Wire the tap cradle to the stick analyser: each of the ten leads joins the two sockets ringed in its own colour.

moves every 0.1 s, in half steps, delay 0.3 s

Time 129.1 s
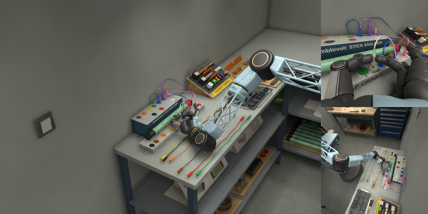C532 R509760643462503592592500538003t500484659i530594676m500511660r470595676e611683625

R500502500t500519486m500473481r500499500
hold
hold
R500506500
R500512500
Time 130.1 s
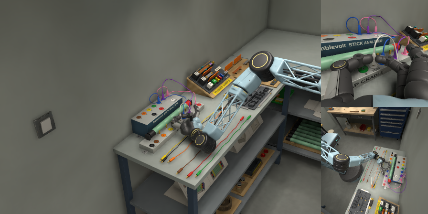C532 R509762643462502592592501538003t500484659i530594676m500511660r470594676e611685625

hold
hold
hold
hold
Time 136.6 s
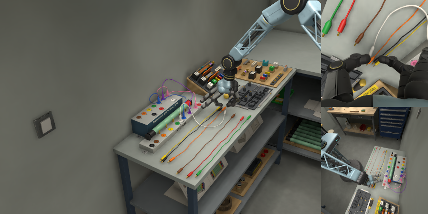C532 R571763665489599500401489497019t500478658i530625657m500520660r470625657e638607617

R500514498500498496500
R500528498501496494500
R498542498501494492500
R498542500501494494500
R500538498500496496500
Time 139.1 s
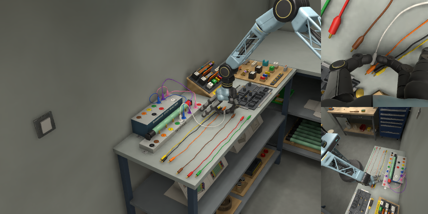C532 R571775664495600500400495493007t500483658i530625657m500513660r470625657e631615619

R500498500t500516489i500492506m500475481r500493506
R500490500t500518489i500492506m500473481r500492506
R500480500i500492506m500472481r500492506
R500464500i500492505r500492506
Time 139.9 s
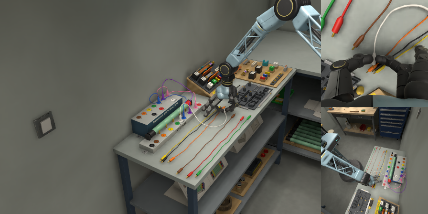C532 R571771664495600500400495493003t500485658i530611667m500511660r470611668e632612618

Ri500492504
Rr500496502
R500484502506500503500r500496502
R497462506513502509500
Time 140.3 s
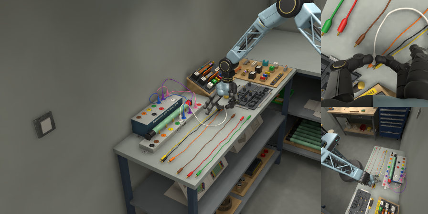C532 R571767664495600500400495493003t500485658i530601673m500511660r470603673e634609616

R495436512520510520500
R494422518525520532500i500499501r500498501
R491418527522526542500
R489418533514530545500
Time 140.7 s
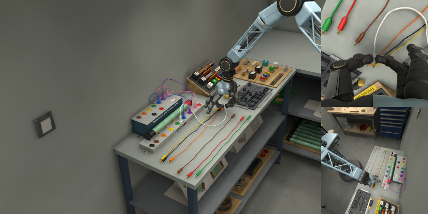C532 R571763665492600504401492493003t500485658i530596676m500511660r470598675e634606614

R487422537504532545500
R482428539498532544500
R477430536494532544500
R474428538490534545500
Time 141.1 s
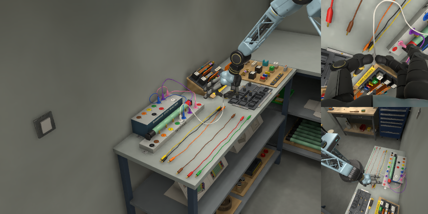C532 R568747670469593521406467507003t500485658i530595677m500511660r470596676e645593608

R470428539486536545500
R466430539484536545500
R460432539484536543500
R457432536482536543500
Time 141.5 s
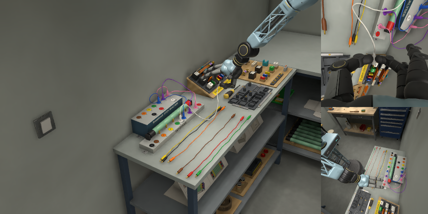C532 R563732678449581528424442529003t500485658i530595677m500511660r470596676e663591613

R451434534482536543500
R445440531482536543500
R435444526482536543500e519538534
R430452520482538543500e507544537
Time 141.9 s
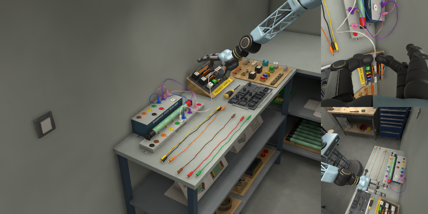C532 R555717686436568535454429553003t500485658i530595677m500511660r470596676e676594618

R421462511484538543500
R413476502484536543500
R409496490486536543500
R411514482486538543500
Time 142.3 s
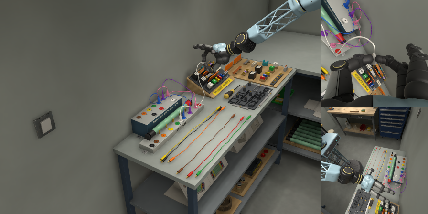C532 R543705692429554545492430570003t500485658i530595677m500511660r470596676e679600624

R416532470488538543500e432600546
R421544465490538543500e415600534
R427556459492536543500e398596521
R435564460494536544500e389596510
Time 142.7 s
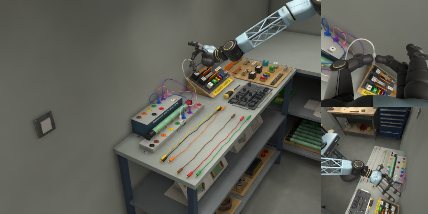C532 R526703691429539559530442575003t500485658i530595677m500511660r470596676e672615633

R443568461496536542500
R449570461496536542500
R455576462498536542500
R461580464502536542500
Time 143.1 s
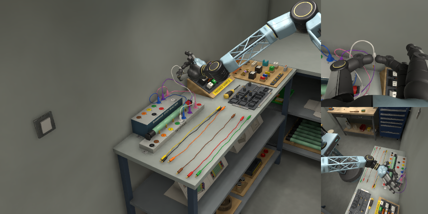C532 R512713685437524574564461567003t500485658i530595677m500511660r470596676e653633637

R467582467504534541500
R476572474505530533500e409606462
R484556480504522524500e429574463
R489538485
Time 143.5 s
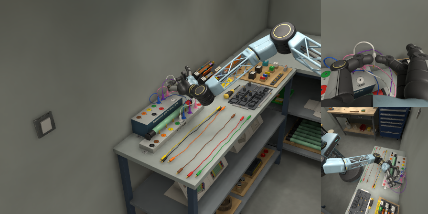C532 R503727679453510588587485548003t500485658i530595677m500511660r470596676e633659637

R495528491t500519488i500500499m500471479r500499500
R498514498502500500500
hold
hold
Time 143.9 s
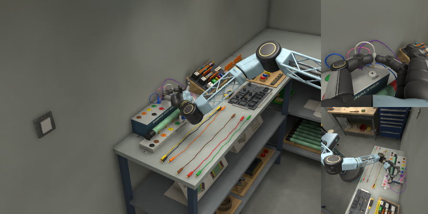C532 R500739675467502594594500533003t500485658i530595677m500511660r470596676e619676630

hold
hold
hold
R500494500
R500490500
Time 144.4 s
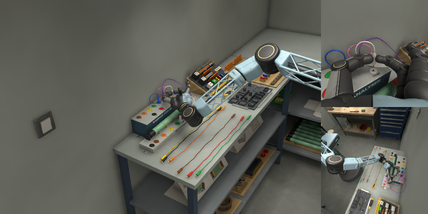C532 R499741674467501594594500533003t500485658i530595676m500512661r470595676e618677630

R500486500
R502488496498500500500
R514490477488502503500
R528494456473502506500
R539500443459506506500
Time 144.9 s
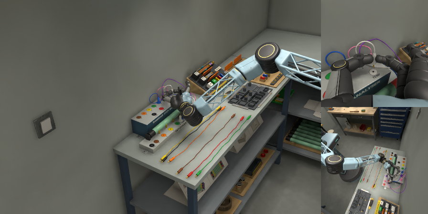C532 R499739674467501594594500533003t500485658i530595676m500512661r470595676e618676630

R544508440449508507500e555496531
R544512434443510509500
R544514434441514509500
R544514434443516507500
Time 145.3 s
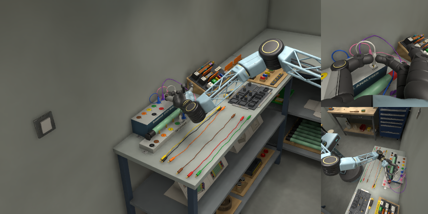C532 R504738667468515594595508531003t500485658i530595676m500512661r470595676e623673633

R542518436443518507500
R544520438443520505500
R542520438444522503500e533546513
R542524436444524501500
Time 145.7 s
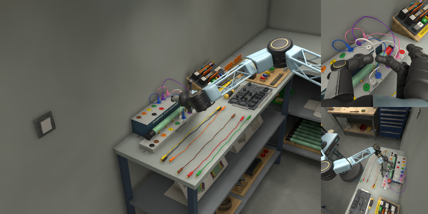C532 R513742653474549583596523516003t500485658i530595676m500512661r470595676e634675639

R542526438446526499500
R542526440446528497500
R542530440446528495500
R541534442446530493500e512532501
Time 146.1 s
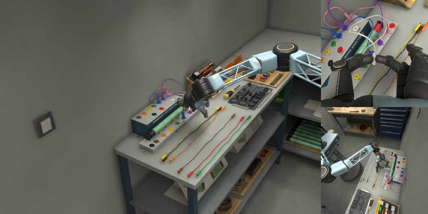C532 R522746640483577562596528492003t500485658i530595676m500512661r470595676e641683641

R539536443449532491500e512526501
R539540445451532487500e514524501
R537544447451530487500e512522501
R528542458459526488500e512520501
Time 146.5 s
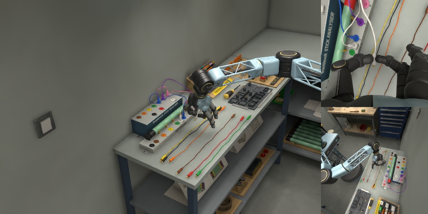C532 R531753627494594533592518465003t500485658i530595676m500512661r470595676e644692642

R521538470469520489500e506532497
R512536481483510492500
R507530489492504497500
hold
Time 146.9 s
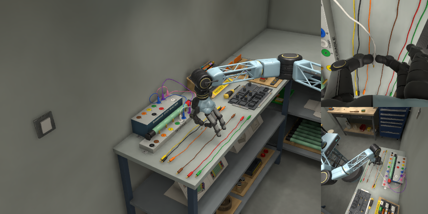C532 R538761616505600502583497444003t500485658i530595676m500512661r470595676e647696642

R502506498
hold
hold
hold
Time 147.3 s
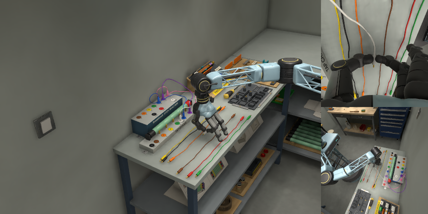C532 R540766613508599494580490441003t500485658i530595676m500512661r470595676e648701642

R500512500
R500526500
R500532500
R500526500
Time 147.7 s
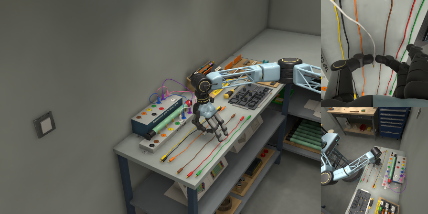C532 R540767613508599494580490441003t500485658i530595676m500512661r470595676e648701642

R500516500
R500508500
hold
hold
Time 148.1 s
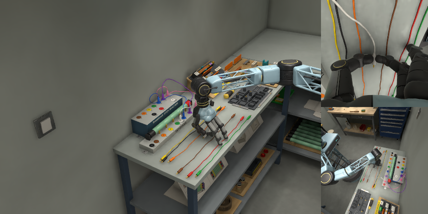C532 R540772613508599494580489441003t500485658i530595676m500512661r470595676e648703641

Rt500517489i500502499m500473481r500502499
Rt500508494i500512494m500485489r500514493
Rt500497499i500522487m500501497r500521487
Rt500493500i500521487m500508499r500524484
Rt500492501i500515489m500509500
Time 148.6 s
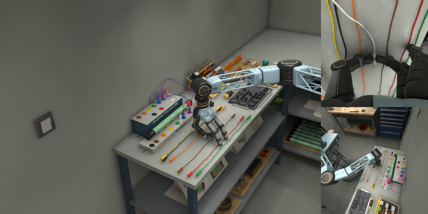C532 R540773613509599493580489441003t500485658i530596675m500512661r470596676e648703641

Rt500495500i500510492m500507501r500510492
Rt500498500
Ri500504497m500500501
Rm500499500
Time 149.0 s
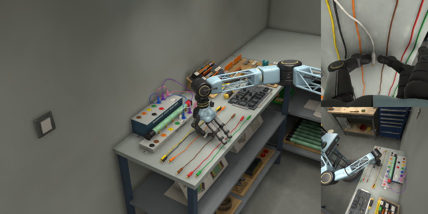C532 R540773613508599494580490441016t500479658i530620661m500519660r470622659e648703641

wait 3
R500496500
R500488500
R500476500
R500462500e502484504
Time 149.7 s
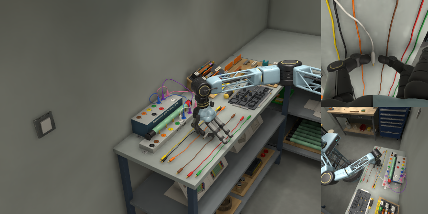C532 R540773613508599494580490441018t500478658i530625657m500519660r470625657e648703641

R500458500e502482504
R500464500e498486502
R500476500
hold
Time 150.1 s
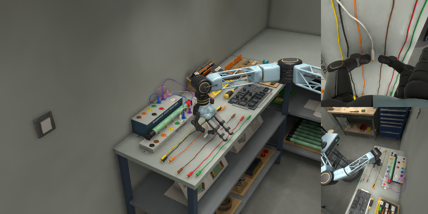C532 R540767613508599494580490441018t500478658i530625657m500519660r470625657e648701642

hold
hold
hold
hold
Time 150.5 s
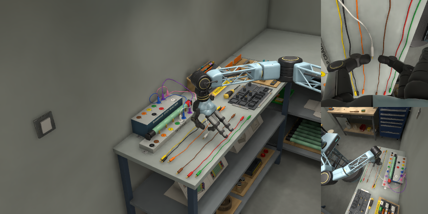C532 R540763613508599494580490441018t500478658i530625657m500519660r470625657e648699642

R496480504502492502500m500501500
R489458509506480505500
R474442520511464509500
R463442527515454509500e482454500
R455444536519448510500e480456498
R450450540523448510500
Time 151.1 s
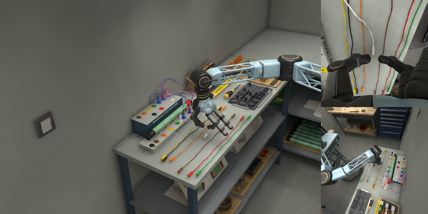C532 R539759614507600496584492446018t500478658i530625657m500520660r470625657e647696642

R448454541527450511500
R446460541531452511500
R444464543535454511500
R444466545537456509500
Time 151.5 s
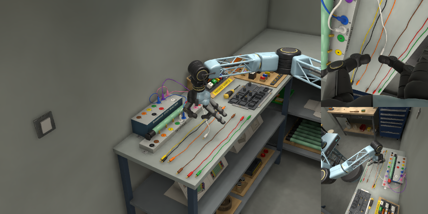C532 R530748621499600509597503477018t500478658i530625657m500520660r470625657e643686642

R444470545541460508500e488466495
R443474547543464508500
R442480547547466510500
R441482549549468511500
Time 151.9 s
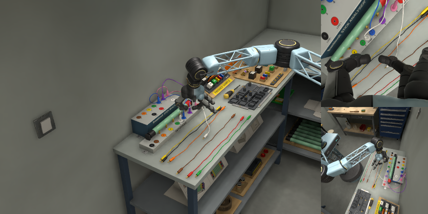C532 R519741630486595530599511512018t500478658i530625657m500520660r470625657e640676641

R441486549551472509500e477478488
R441490551553476509500e477488488
R439496551555480511500e469498485
R439500551555482513500e463502483
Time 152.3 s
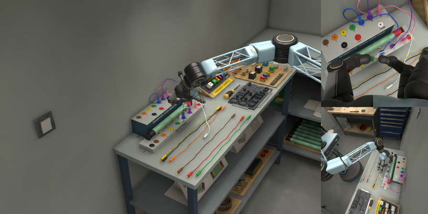C532 R507736641471580552592507539019t500478658i530625657m500520660r470625657e636669640

R443512553557484513500e458518480
R445522551555488513500e454536478
R456530542547490512500e460542480
R467532531535494511500e467542483
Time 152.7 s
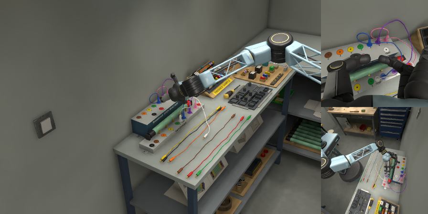C532 R494734652458555572585495553019t500478658i530625657m500520660r470625657e630667636

R482530520519496508500e479538490
R491528515e488526495
R495518508502500502500e492512497
Re494504497
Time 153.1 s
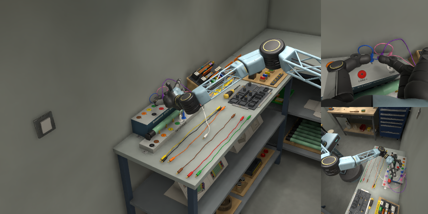C532 R484738661450526583582483555019t500478658i530625657m500520660r470625657e622674632

hold
hold
hold
hold
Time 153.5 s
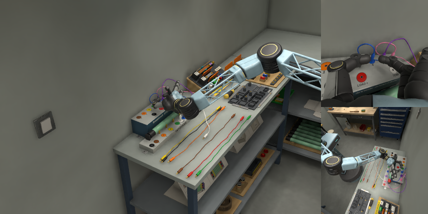C532 R483741663449523583582482555019t500478658i530625657m500520660r470625657e620677631

R493514513
R486528525
R481530530
R484518525
R488508519
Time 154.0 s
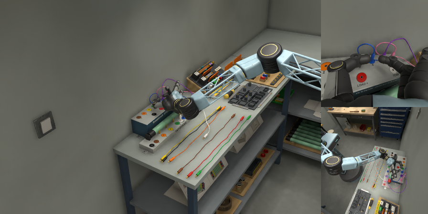C532 R483742664449523583582483555019t500478658i530625657m500520660r470625657e620678631

R491504513
hold
hold
hold
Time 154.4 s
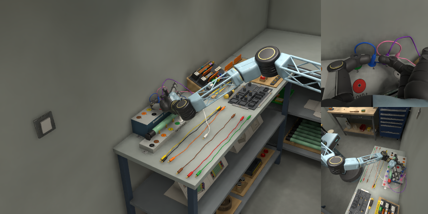C532 R479747669449523583582483554019t500478658i530625657m500520660r470625657e617681630

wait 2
R500500500t500504500m500496500
Rt500505500m500495500
Rm500495500
Rt500499500m500495500
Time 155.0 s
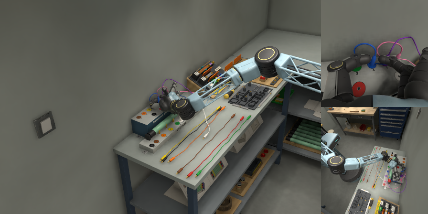C532 R479747670449523583582483555019t500478658i530625657m500520660r470625657e617682629

Rm500495500
Rt500502498i500499501m500495497r500499501
Rt500510495i500495504m500486491r500496503
R500500500t500516491i500493506m500477484r500493506
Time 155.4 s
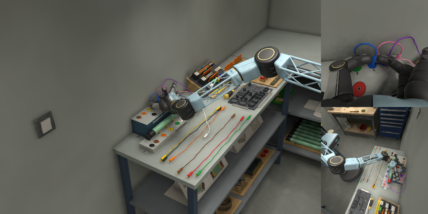C532 R478747670449523583582483555010t500481658i530625657m500515660r470625657e617682629

Rt500517489i500493506m500475482r500493506
Rt500518490i500492506m500474483r500492506
Ri500492506r500492506
Ri500492506r500492506
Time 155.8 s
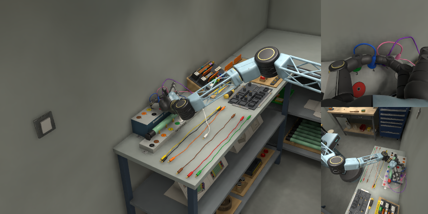C532 R478747670449523583582483555006t500482657i530621660m500512659r470621660e617682629

Ri500492505m500474482r500492505
Ri500492505r500492505
hold
Ri500494503r500493504
